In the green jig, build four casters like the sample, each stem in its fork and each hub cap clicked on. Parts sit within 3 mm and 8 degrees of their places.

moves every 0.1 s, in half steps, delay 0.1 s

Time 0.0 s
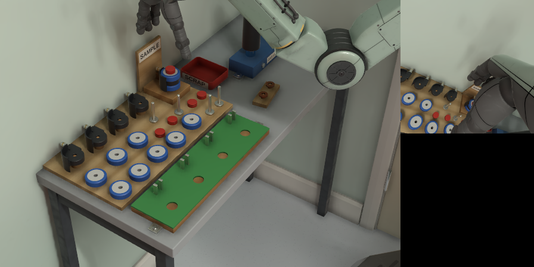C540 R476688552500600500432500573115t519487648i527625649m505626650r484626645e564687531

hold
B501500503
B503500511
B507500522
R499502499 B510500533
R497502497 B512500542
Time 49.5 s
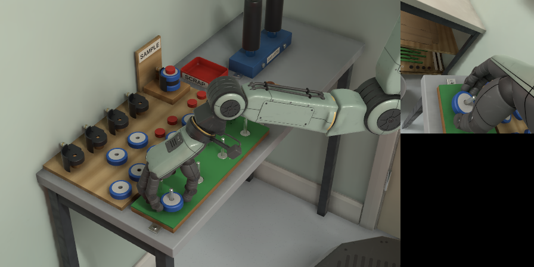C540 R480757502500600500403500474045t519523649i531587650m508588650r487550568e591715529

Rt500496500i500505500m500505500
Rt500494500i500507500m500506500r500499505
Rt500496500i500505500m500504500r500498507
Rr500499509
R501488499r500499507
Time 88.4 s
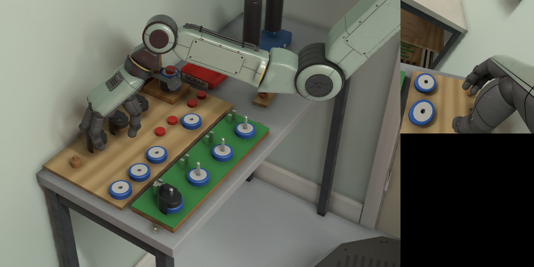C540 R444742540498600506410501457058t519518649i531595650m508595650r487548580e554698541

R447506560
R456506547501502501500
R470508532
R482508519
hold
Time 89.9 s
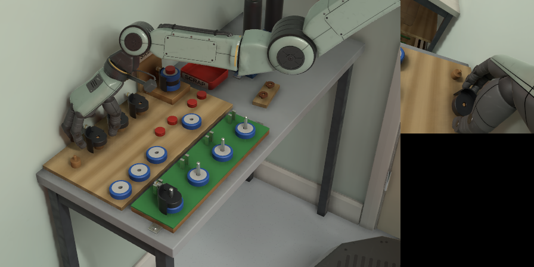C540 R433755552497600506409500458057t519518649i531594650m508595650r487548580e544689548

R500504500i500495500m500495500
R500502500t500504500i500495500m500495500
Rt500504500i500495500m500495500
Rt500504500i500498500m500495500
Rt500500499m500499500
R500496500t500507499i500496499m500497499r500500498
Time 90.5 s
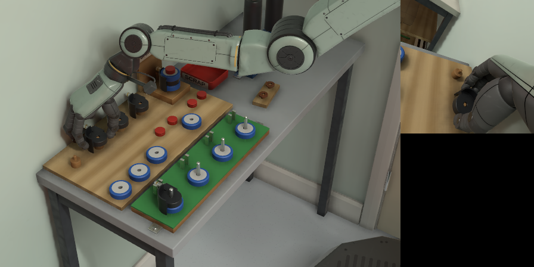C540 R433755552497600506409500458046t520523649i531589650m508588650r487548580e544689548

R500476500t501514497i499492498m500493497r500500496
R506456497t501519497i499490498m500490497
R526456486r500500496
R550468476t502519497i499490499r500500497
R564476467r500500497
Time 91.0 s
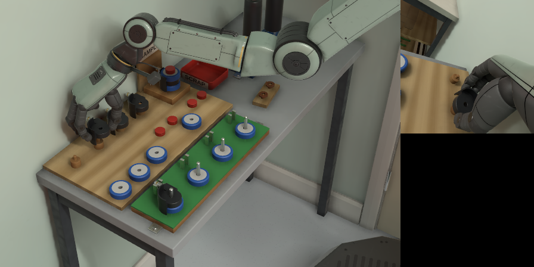C540 R439747549497600507409500458043t520525649i531587650m508587650r487549574e550695545

R575480461i499490498r500501497
R582484459
R588488456r500501497
R592490452
R593492453t501519496r500501497
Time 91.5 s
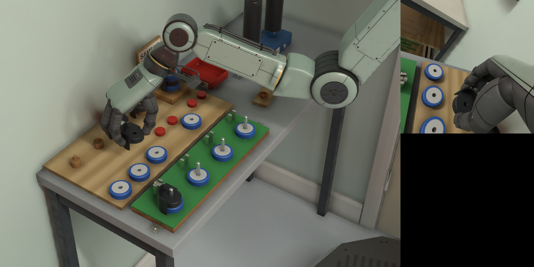C540 R462742537496600507409499458043t520525649i531587650m508587650r487550570e571708539

R593496453
R593498453
R589500454r499501499
R578504460
R563506468
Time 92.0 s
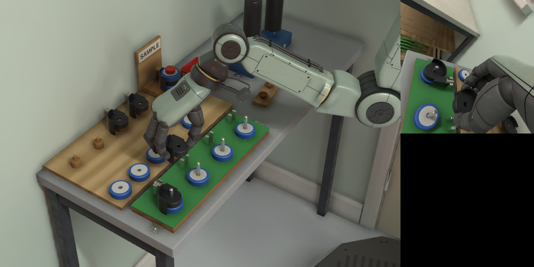C540 R486742525497600507409500458043t520525649i531587650m508587650r486551567e593716534

R543508477
R525508485
R511504494
hold
hold
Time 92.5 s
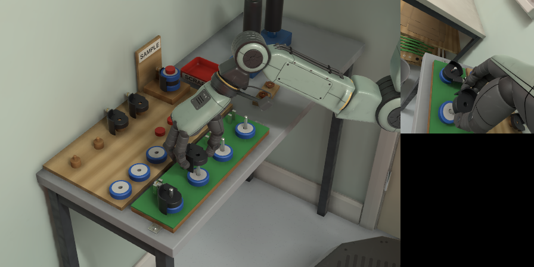C540 R493743521497600507409500458043t520525649i531587650m508587650r486551567e600717533

R500506500
R501514501500502500500
R501518501
R501516501
R500508500
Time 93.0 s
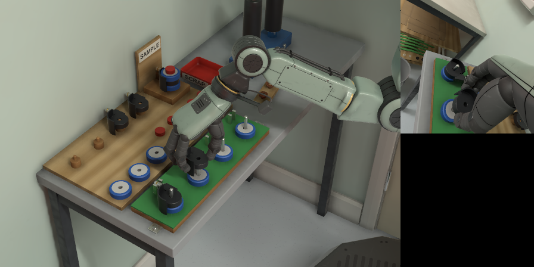C540 R493746522497600506409500459043t520525649i531587650m508587650r486551567e601717533

hold
hold
R500514500
R500526500t501514497i499493499m500493498
R500530500t500505499i500498499m500498499
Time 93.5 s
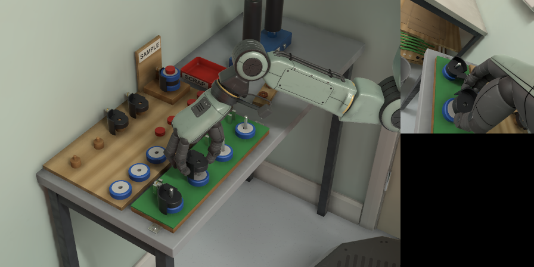C540 R493750522497600507409500459043t520525649i531587650m508587650r486551567e602717533

R500526500t500499500i500501500m500501500
R500518500
R500510500i500501500m500501500
R500506500t500499500i500501500m500501500
Rt500497500i500503500m500503500
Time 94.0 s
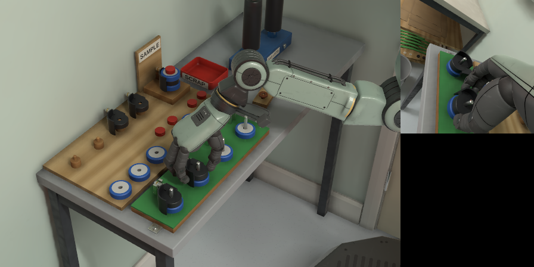C540 R493754522497600506409500459048t520523649i531589650m508589650r486551567e603717533

Rt500493500i500506500m500506500r500499503
Rt500495500m500505500r500499506
Rt500498500i499503500r501499506
R501486501r501499507
R500460500r500499506
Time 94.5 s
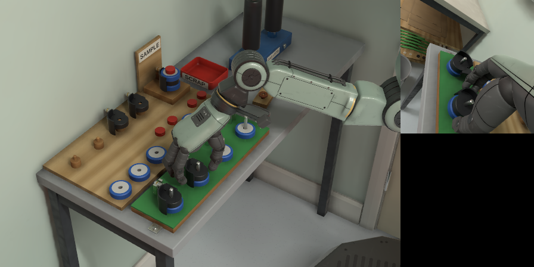C540 R493753522497600507409500459058t519517649i531595650m508595650r487550574e603717533

R496446504r500499505
R486448512r500499503
R470460527
R451474547
R436484560
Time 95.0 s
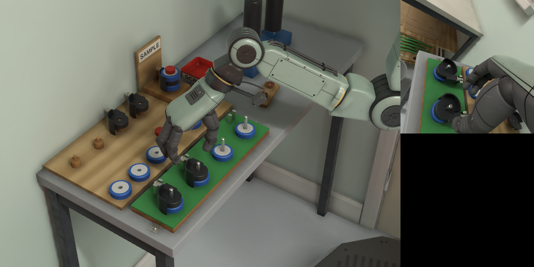C540 R487741528497600507409500459058t519518649i530595650m508595650r487548580e593715534

R429490568
R429496568
R429498568
R429500568501498501500
R429502568
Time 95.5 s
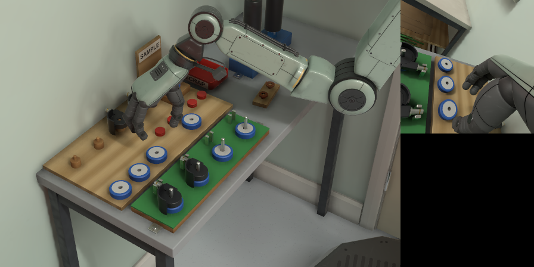C540 R467740547498600506409501458058t519518649i530595650m508595650r487548580e573709542

R429506568
R430508566
R436508560
R445510553500500503500
R458510540
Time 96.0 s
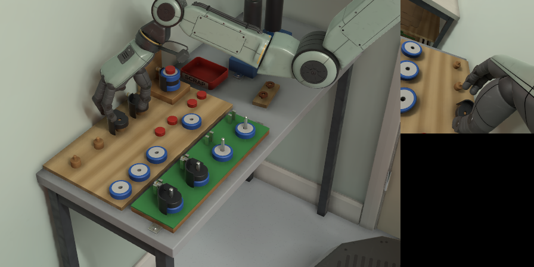C540 R448742564498600506410501457058t519518649i530595650m508595650r487548580e556698552

R473510526
R485508513
hold
R497500500
hold
hold
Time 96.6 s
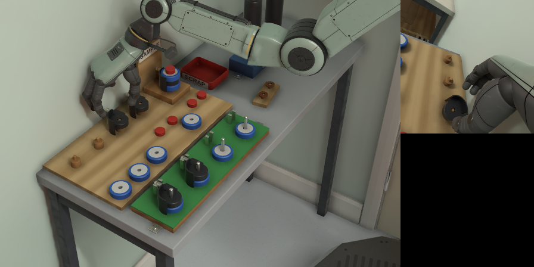C540 R444744568497600506409500457058t519518649i530595650m508595650r487548580e552695554

R503520500
R503540500
R503546500
R500540500
R500528500
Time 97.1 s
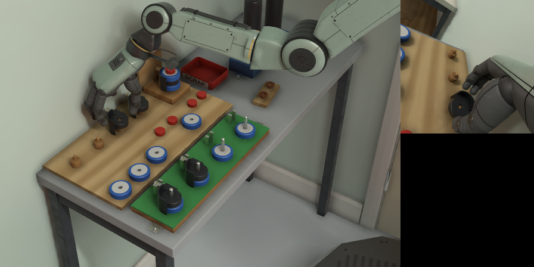C540 R445753568497600506409500457058t519518649i530595650m508595650r487548580e553695554

R500514500t500502500i500498500m500498500
R501506501t500505500i500495500m500495500
R501504501t500505500m500495500
R500502500t500505500i500495500m500495500
Rt500504500i500495500m500495500
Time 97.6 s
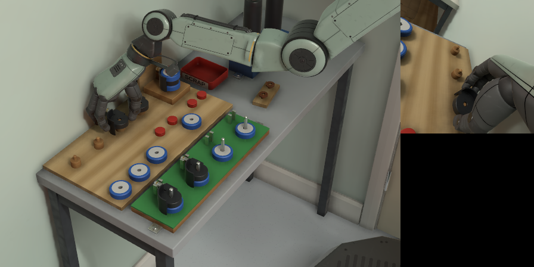C540 R445756568497600506409500458047t520523649i530589650m508589650r487548580e553695554

Rt500504500i500495500m500495500
Rt500502500i500499500m500499500
R500496500t501510498i500496499m500496498r500500498
R500476500t501517496i499493498m500493497r500500496
R506456497t501519496i499491498m500491497
R531456488t501519496i499490498m500490497r500500496
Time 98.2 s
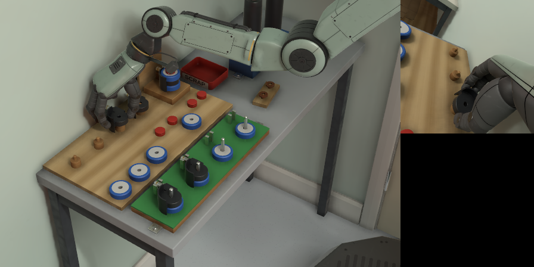C540 R445750568497600506409500457043t520525648i531588650m508588649r487548576e553696553

R557466477r500500497
R575474469r500500497
R585480464r500501497
R592486460
R595488460r500501497
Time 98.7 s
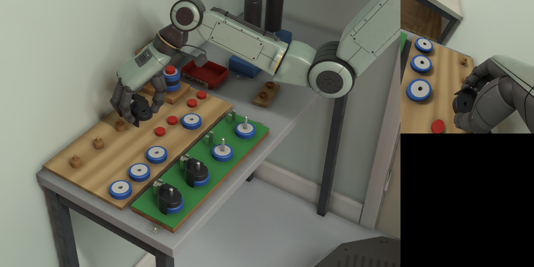C540 R465743560496600507409499458043t520525648i531587650m508587649r487549571e572708546

R598492460
R598494460r500501497
R598496460
R596498458
R591502461r500501499
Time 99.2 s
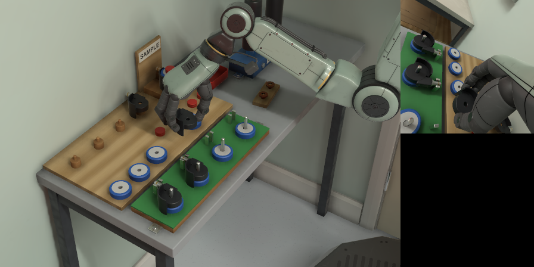C540 R492741548496600507409499458043t520525648i531587650m508587649r487550568e596716538

R578504466
R560508474
R540510483
R522508491
R508504497
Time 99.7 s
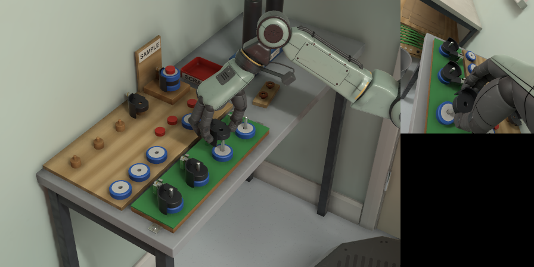C540 R507743542497600506409500458043t520525648i531587650m508587649r487551567e611717533

hold
hold
R500506500
R501512501
R501516501
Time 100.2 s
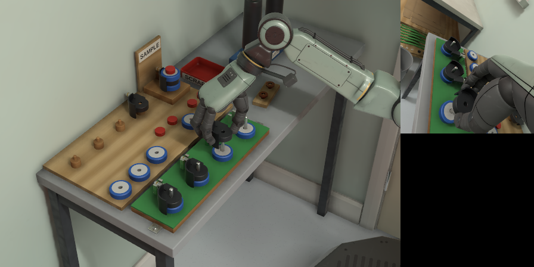C540 R507744542497600506409500457043t520525648i531587650m508587649r487551567e611717533

R501516501
R500512500
hold
hold
hold
R500512500
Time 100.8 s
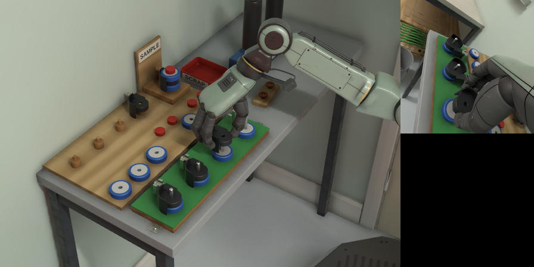C540 R507747542497600506409500458043t520525648i531587650m508587649r487551567e612717533

R500526500t501514498i499492499m500493499
R501530501t500505500i500497500m500498500
R500526500t500499500i500501500m500501500
R501518499
R500510500i500501500
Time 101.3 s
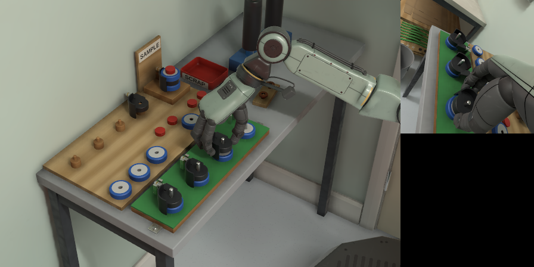C540 R507753542497600506409500458046t519523649i531588650m508589650r487551567e614717532

R500504500t500500499i500501500m500501500
Rt500498500i500503500m500503500
R500500500t500494500i500506500m500506500r500499503
Rt500495500i500505500r500497507
Rt500497500r500498509
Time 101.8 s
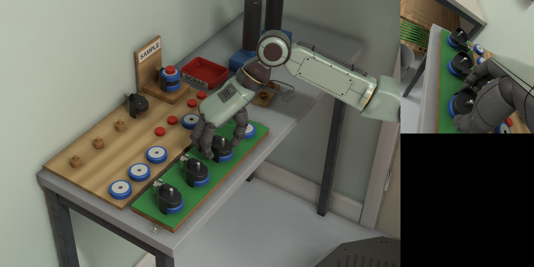C540 R507754542497600506409500457055t519519648i531593650m508593650r487551569e614717532

R500484500
R500456500r500500505
R492442506
R478446518r500500502
R456462536r500500501
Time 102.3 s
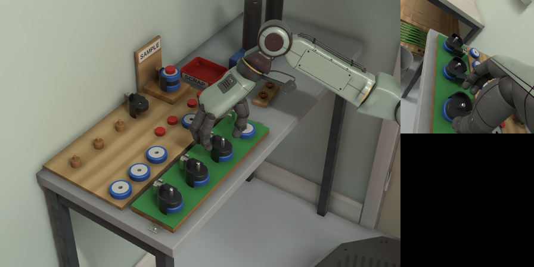C540 R506745543497600506409500458058t519517648i531595650m508595650r487549579e609717534

R434476553
R420486565
R416494569
R415498571
R413500570
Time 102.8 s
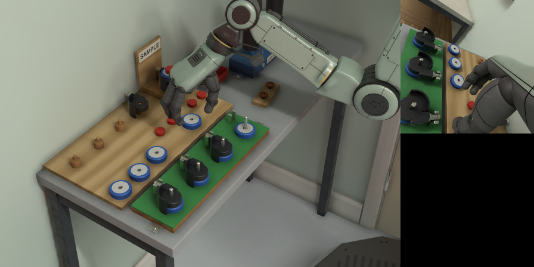C540 R486740559497600506410500457058t519517648i531595650m508595650r487549579e584713544

R415504568
R416508569
R420510565
R430510558
R444512546
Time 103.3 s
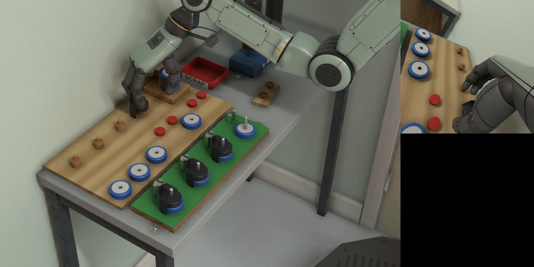C540 R463742578498600506410500457058t519517648i531595650m508595650r487549579e563701557

R461514530
R479512516
hold
R500502500
hold
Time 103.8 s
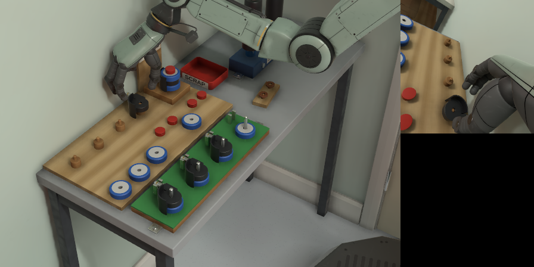C540 R456744585497600506410500457058t519517648i531595650m508595650r487549579e559698560

hold
hold
R500520500
R503538500
R503544500
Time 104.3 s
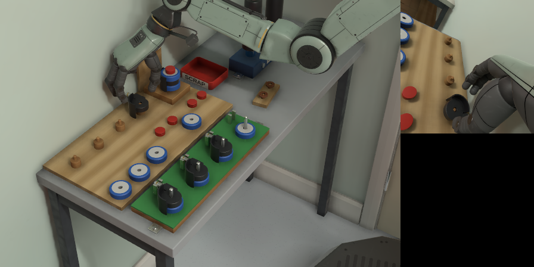C540 R456748585497600506410500457058t519517648i531595650m508595650r487549579e559698560

R501540501
R500528500
R500516500t500502500i500498500m500498500
R500508500t500505500i500495500m500495500
Rm500495500
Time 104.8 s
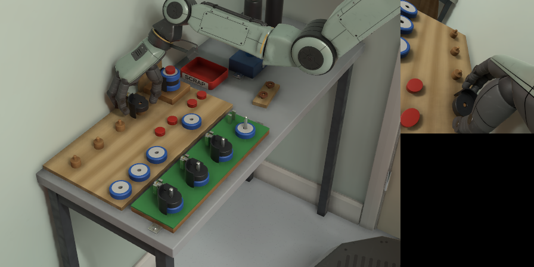C540 R456755585497600506409500457054t519519648i531593650m508593650r487549579e560698560

Rt500504500i500495500m500495500
Rt500504500i500495500m500495500
Ri500495500m500495500
Rt500499500i500499500m500501500
R500496500t501506499i499497499m500497499r500500499
R501476501t501514498i499494499m500494498r500500496
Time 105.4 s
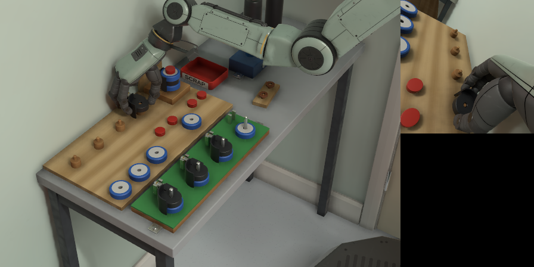C540 R456755585497600506409500457047t519522649i531587650m508589650r487549579e560698560

R507456498t502520496i499491498m500490497
R535454489r500500496
R566464476t501519496i499490498m499489497r500500497
R585474470r500500497
R595480468r500501497
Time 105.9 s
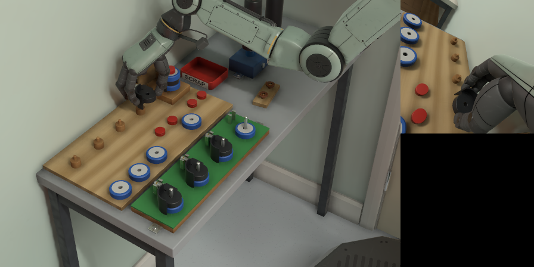C540 R466745581496600507409499458043t520525648i531587650m508587650r487549574e570706555

R601486465r500501497
R602490464
R601492465r500501497
R601494465
R601496465
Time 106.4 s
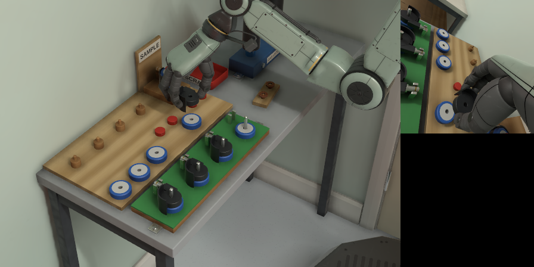C540 R493741572496600507409499458043t520525648i531587650m507587650r487550569e593715544

R601500465r500501499
R591502470
R577504473
R557508480
R536510487
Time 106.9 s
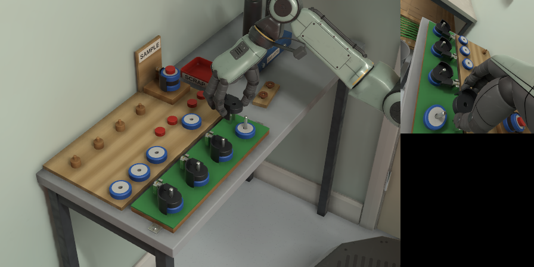C540 R518742563496600507409499458043t520525648i531587650m507587650r487551568e612717533

R517508494500500497500
hold
hold
R500500500t500518496
hold
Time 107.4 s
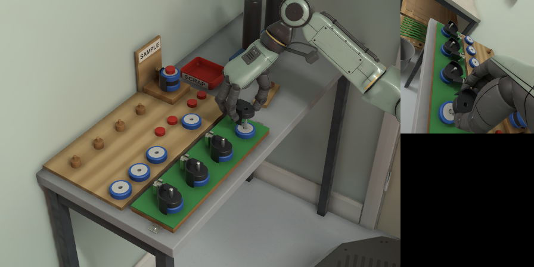C540 R521743562497600506409500458043t520525648i531587650m507587650r487551568e614717531

R503504500500498500500
R503512500
R501516501500498500500
R500516500
R500512500
